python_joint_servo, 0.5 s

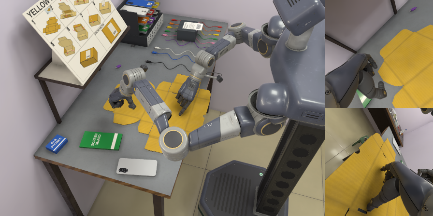R joints 51 67 -100 115 65 -49 -32, 405 -43 12, 35 1 -94, 0 100 1, 74, tips 14 -14 122, 15 107 123, 6 43 74, -10 40 67, -21 39 60. L joints 28 80 -75 70 63 -73 31, 626 122 94, -14 -3 -99, -98 17 13, 26, tips 16 -18 106, 16 -76 107, 6 -43 74, -10 -40 66, -22 -39 59. Torso joints 541. Base. Camera 180 895 1005, 23 -65 -73, -95 -32 -2
right.servo_j([0.893, 1.164, -1.746, 2.000, 1.130, -0.858, -0.556])
right.gripper.move(0.074)
right.move_thumb(0.014, -0.014, 0.122)
right.move_index(0.015, 0.107, 0.123)
right.move_middle(0.006, 0.043, 0.074)
right.move_ring(-0.010, 0.040, 0.067)
right.move_little(-0.021, 0.039, 0.060)
left.servo_j([0.482, 1.403, -1.316, 1.214, 1.103, -1.280, 0.549])
left.gripper.move(0.026)
left.move_thumb(0.016, -0.018, 0.106)
left.move_index(0.016, -0.076, 0.107)
left.move_middle(0.006, -0.043, 0.074)
left.move_ring(-0.010, -0.040, 0.066)
left.move_little(-0.022, -0.039, 0.059)
torso.move(0.541)
base.move(0.000, 0.000, 0.000)

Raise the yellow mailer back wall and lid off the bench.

right.servo_j([0.896, 1.149, -1.768, 1.966, 1.133, -0.841, -0.586])
right.gripper.move(0.058)
right.move_thumb(0.019, 0.006, 0.127)
right.move_index(0.017, 0.091, 0.128)
right.move_little(-0.021, 0.038, 0.060)
left.servo_j([0.410, 1.383, -1.338, 1.105, 1.040, -1.253, 0.625])
left.move_thumb(0.016, -0.018, 0.107)
torso.move(0.540)
